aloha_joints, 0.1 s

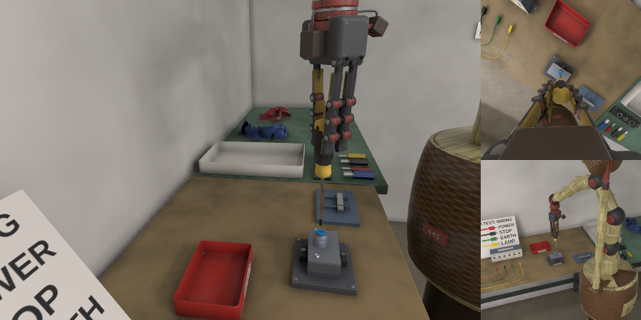R joints -3 -4 32 102 -1 51 -6, 501 20 262, 0 -1 -100, 16 -99 1, 31. Torso joints 258. Camera 753 448 412, -22 -91 -36, -97 25 -4
[-0.046, -0.077, 0.554, 1.780, -0.013, 0.885, -0.109, 0.23, 0.258]

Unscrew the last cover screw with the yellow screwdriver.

[-0.068, -0.067, 0.554, 1.772, -0.004, 0.881, 0.396, 0.00, 0.258]
